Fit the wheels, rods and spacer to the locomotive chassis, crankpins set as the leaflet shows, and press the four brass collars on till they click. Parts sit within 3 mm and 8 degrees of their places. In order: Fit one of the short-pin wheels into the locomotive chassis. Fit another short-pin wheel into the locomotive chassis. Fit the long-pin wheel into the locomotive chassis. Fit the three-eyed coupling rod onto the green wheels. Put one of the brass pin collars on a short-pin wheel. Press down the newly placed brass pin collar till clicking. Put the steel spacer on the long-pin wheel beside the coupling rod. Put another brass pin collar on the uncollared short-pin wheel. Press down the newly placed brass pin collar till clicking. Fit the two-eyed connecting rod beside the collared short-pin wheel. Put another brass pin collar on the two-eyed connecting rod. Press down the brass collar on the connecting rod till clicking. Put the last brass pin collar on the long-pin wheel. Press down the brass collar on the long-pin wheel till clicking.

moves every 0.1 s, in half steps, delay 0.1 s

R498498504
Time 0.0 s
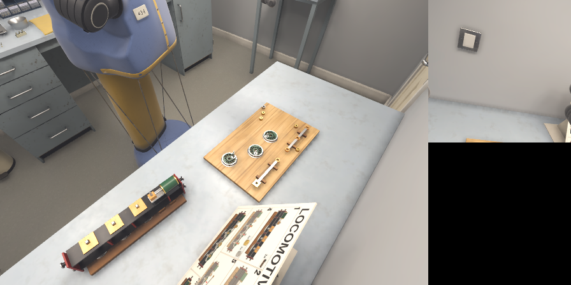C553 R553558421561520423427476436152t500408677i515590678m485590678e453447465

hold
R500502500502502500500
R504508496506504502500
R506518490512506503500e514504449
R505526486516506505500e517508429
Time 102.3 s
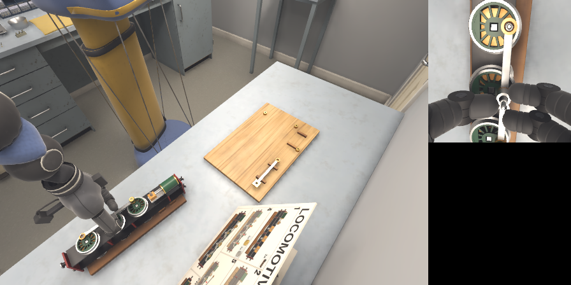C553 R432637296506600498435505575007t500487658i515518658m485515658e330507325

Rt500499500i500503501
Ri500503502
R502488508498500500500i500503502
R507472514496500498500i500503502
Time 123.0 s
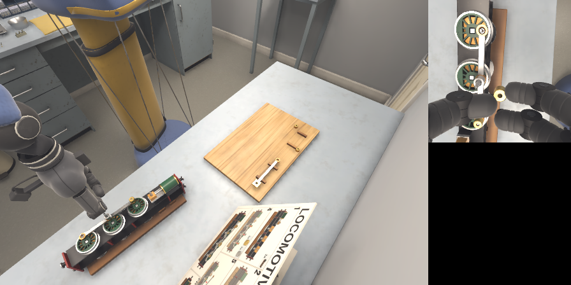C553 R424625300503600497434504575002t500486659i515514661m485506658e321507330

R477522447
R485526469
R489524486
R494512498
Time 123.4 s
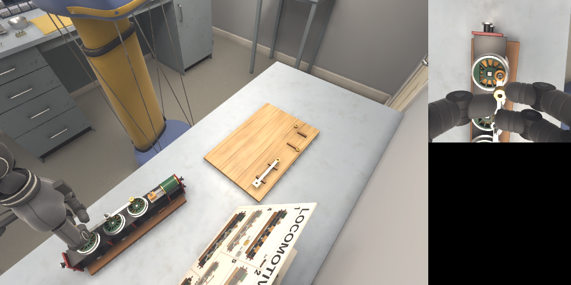C553 R419629287503600498434504575002t500486659i515514661m485506658e322507329

hold
hold
hold
R498498502
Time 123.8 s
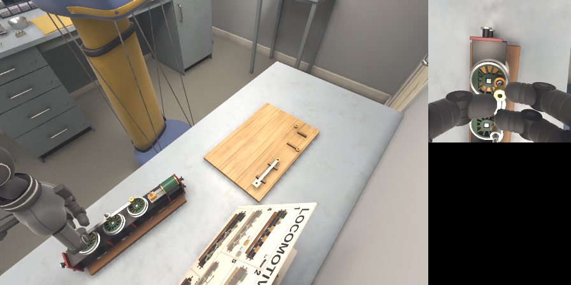C553 R418631287503600497434504575002t500486659i515514661m485506658e322507329

hold
Rt500505498i500492496
hold
R500496502
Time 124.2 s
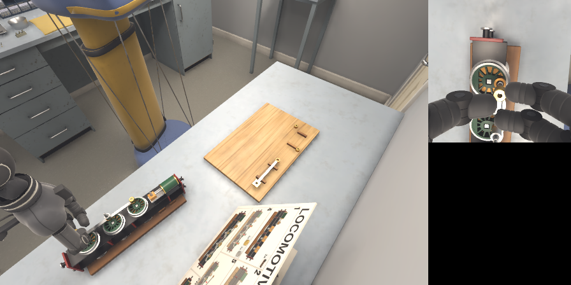C553 R418631287503600497434504575002t500486659i515514661m485506658e322507329

hold
hold
hold
R498500504496502496500
R498504504494502494500
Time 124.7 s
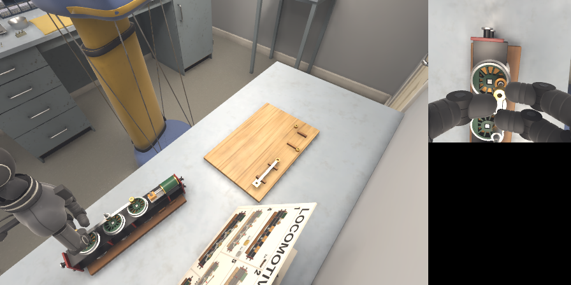C553 R419631286503600497434504575001t500486659i515514661m485506658e322507329

R496508504
R498508502
R500506502
R500504502
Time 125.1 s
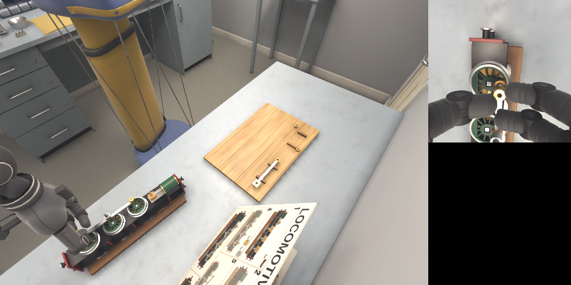C553 R418633286505600494435508575001t500486659i515514661m485506658e320507330

R498504504
R498502504
R498502504
R498504502
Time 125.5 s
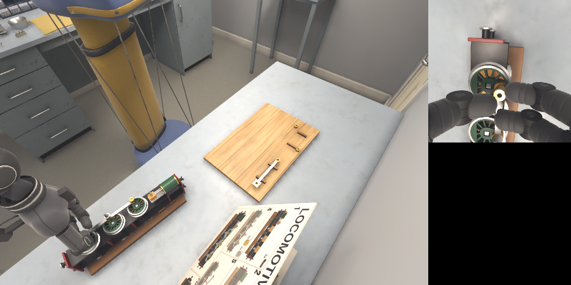C553 R418635286505600494435508575001t500486659i515514661m485506658e321507330

R498506502
R498504504
hold
R498500502
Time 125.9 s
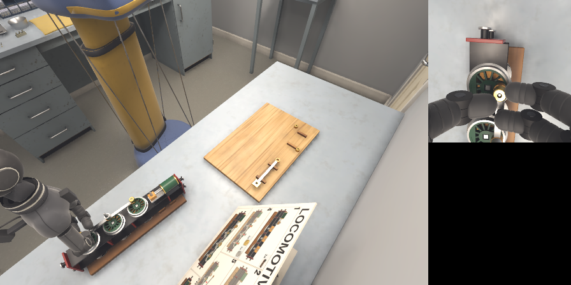C553 R418636286505600494435508575002t500486659i515514660m485506658e321506330

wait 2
Rt500503498i500496498
Rt500500499i500499500
Rt500498500i500501500m500502500
Rt500497500i500503500m500503500
Rt500496500i500505500m500505500
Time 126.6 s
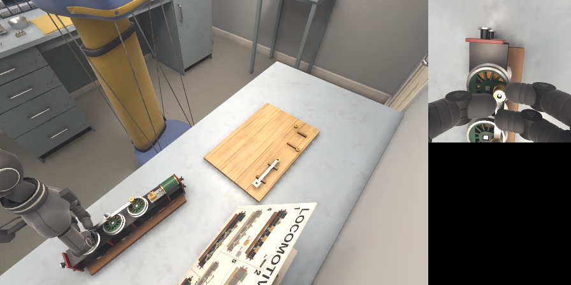C553 R418636286505600494435508575003t500485659i515514660m485506658e321507330

Rt500495500i500506500m500509501
R500496504t500497500i500502500m500509501
Rt500499500i500499500m500507502
hold
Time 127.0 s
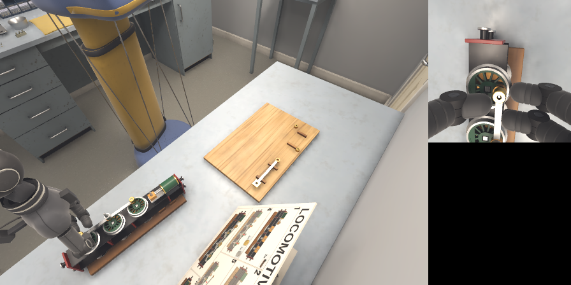C553 R418637286505600494435508575015t500480659i515520660m485514659e321507330

hold
R500490502500500502500
R500480502504500504500
R496476504508500506500
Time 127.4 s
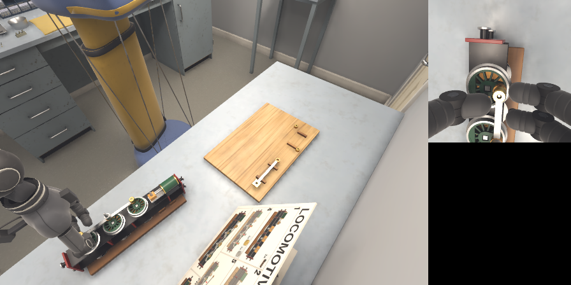C553 R418636286505600494435507575015t500480659i515518660m485518660e321506329

R486480507508500508500
R482486509506500506500
R478496511
R482502509
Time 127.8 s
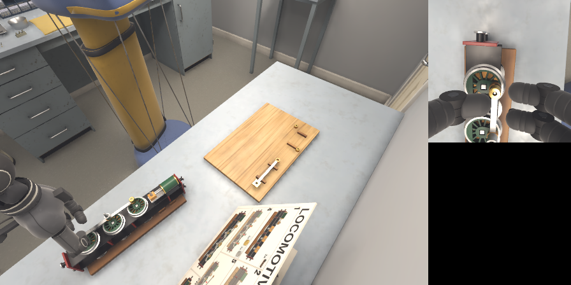C553 R416633287501600500435501576015t500480659i515518660m485518660e323506329

R490506504
R498510502
R500512502
R498518504
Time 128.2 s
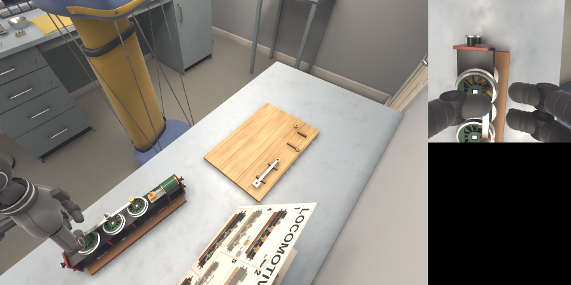C553 R414634288501600500434500576015t500481658i515518660m485518660e322506329

R496526504
R496528504t500498504
Rt500498506
R492514508t500497508
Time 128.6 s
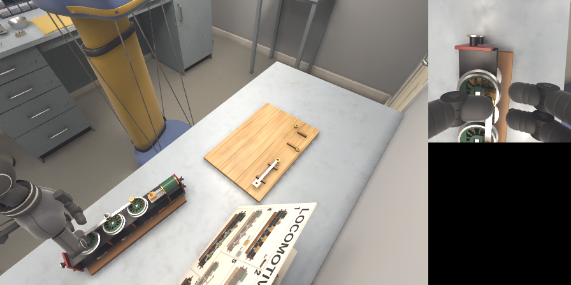C553 R415636287501600499435502576013t500483653i515518660m485518660e323506329

R492502508t500496509e504506500
R492492508t500496509e502510500
R492486508t500496508
R504486504t500494506i500501500m500501500
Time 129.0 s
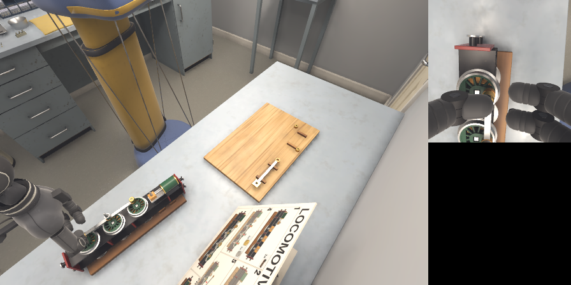C553 R414634287501600499434501576013t500482658i515518660m485518660e321507330

R520490497
R526498493m500501500
R516508497t500498500
R502512502t500502497
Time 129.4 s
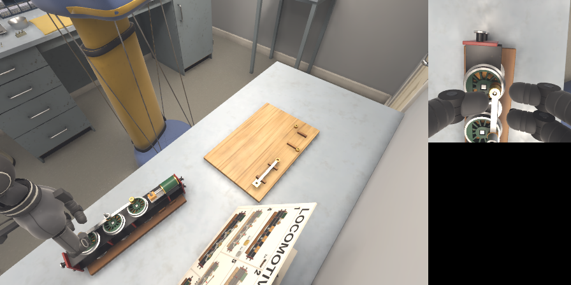C553 R417633286501600500434500576019t500477663i515519660m485518660e324507328

R496512504t500503496
R496508504t500503496
hold
hold
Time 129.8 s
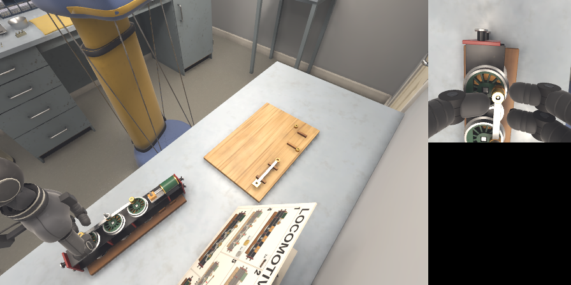C553 R418636286500600500435500576017t500479660i515519660m485519660e326507327

Rt500504500i500495500m500496500
Rt500504500m500495500
Rt500504500i500495500m500495500
Rt500499500i500495500m500495500
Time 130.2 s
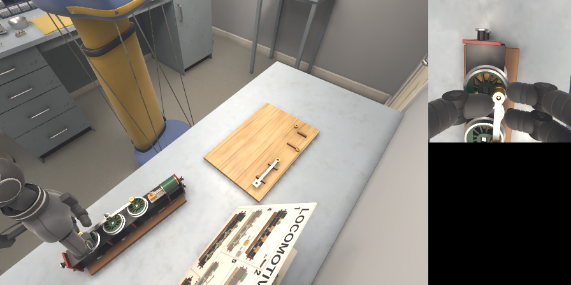C553 R418636286500600500434500576010t500483659i515515660m485515660e326507327

Rt500498500i500495500m500495500
Ri500500499m500495500
Rt500501500i500499499m500498500
Rt500503499i500498499m500500499
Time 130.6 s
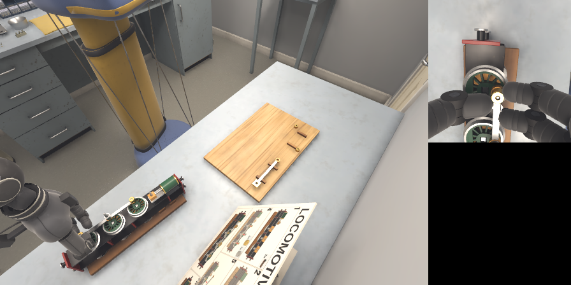C553 R418636286500600500435500576007t500481659i515512660m485509660e326507327

Rt500505497i500496498m500499498
Rt500504498i500496498
Rt500504498i500495498m500498499
R500494502
R500490502t500502500i500496499m500500501
hold
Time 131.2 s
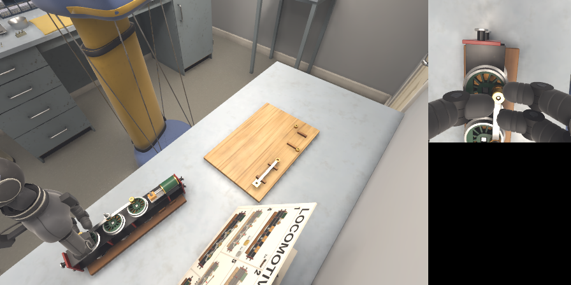C553 R418636286500600500434500576004t500483658i515512661m485508658e326507327

Ri500495498
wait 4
R498494504
hold
R500494504t500503499i500494497m500499500
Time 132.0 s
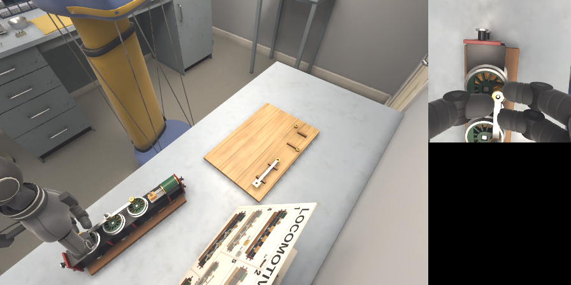C553 R418636286500600500434500576004t500483659i515512661m485508659e325507327

hold
hold
R498500502
R498504502t500502499i500496498
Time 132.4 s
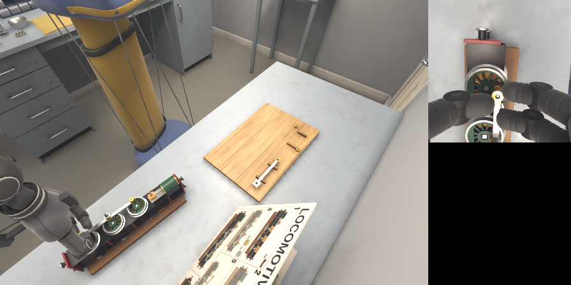C553 R418636286500600500435500576004t500483659i515512661m485508659e326507327

Rt500501500i500498499
Rt500499500i500501500m500501500
Rt500497500i500502500m500503500
R500500504t500496500i500503500m500504500
Rt500495500i500504500m500505500
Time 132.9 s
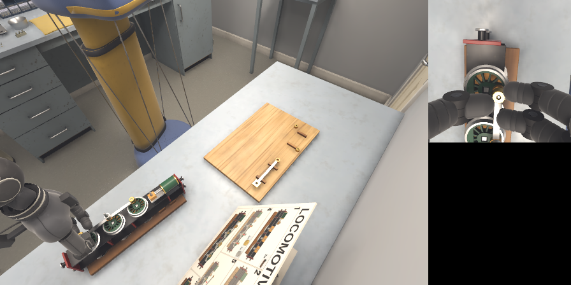C553 R418636286500600500435500576006t500482659i515513661m485508659e326507327

Rt500498499i500506499m500508500
Rt500501500i500504499m500507501
Rt500502500i500502499
R498496502
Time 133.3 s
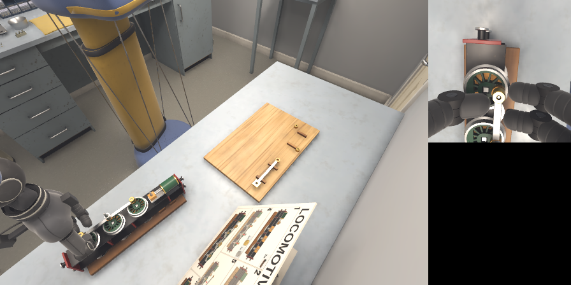C553 R418637286500600500434500576016t500479659i515518661m485516659e326507327

R498494502i500499500
R500480504498500500500
R502462506494500500500
R506444510486500497500
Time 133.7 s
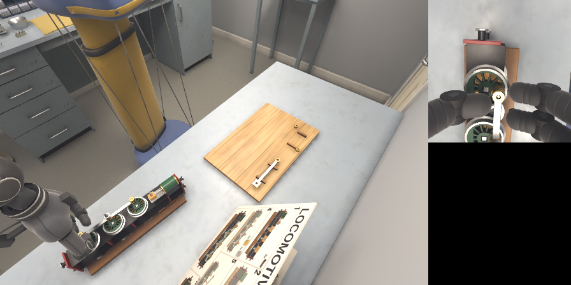C553 R418635286500600500434501576015t500480659i515518660m485518660e325507327

R509432514474500495500
R519426519458500492500e447506529
R531430525445500487500
R545442530439498483500
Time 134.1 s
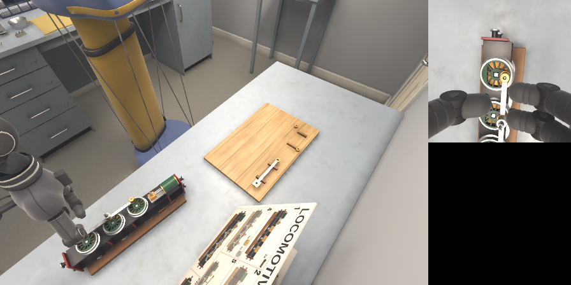C553 R421622288504598480435518574015t500480659i515518660m485518660e316507332

R556456535439498481500
R560472533447498480500
R558488531455498480500e504506500
R558496531461496482500e508512498
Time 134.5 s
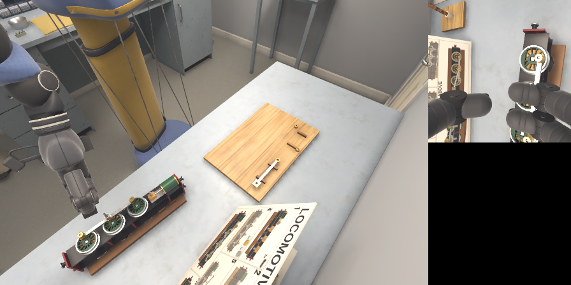C553 R432612293517580443438554557015t500480659i515518660m485518660e313507334

R574500539471494479500
R594506548481492479500
R609508553491492480500
R617508553501490484500
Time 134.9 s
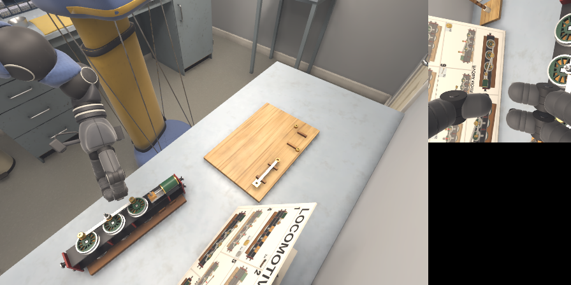C553 R448612300529563428446573542015t500480659i515518660m485518660e321508330

R619508552505488486500
R617508553507488486500
R615508553507488486500
R615508553507488486500
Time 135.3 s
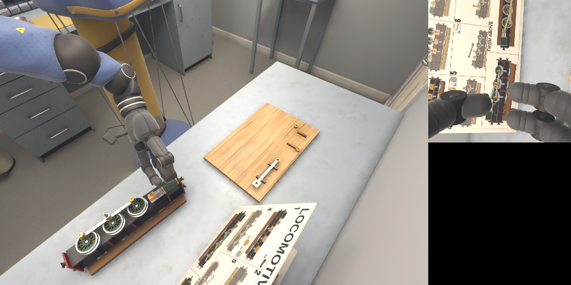C553 R473615310540561432451578540015t500480659i515518660m485518660e342509321

R615508553507488486500e597504479
R615508553507490488500
R617504553512490491500
R613508551516490495500
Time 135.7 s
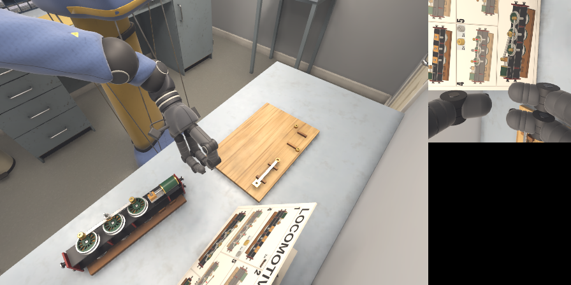C553 R498617321551560438456580541015t500480659i515518660m485518660e365510315

R590506540520492505500
R559504527525494515500
R543502520525496521500
R541506518527498525500e580478502
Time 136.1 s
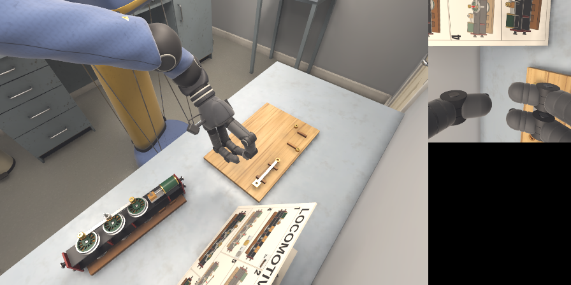C553 R518620329553569450452573549015t500480659i515518660m485518660e385510314

R555516521534498532500e606476507
R563532523542498542500e627482512
R559548521544500550500e641496521
R549556516542500550500e644506531
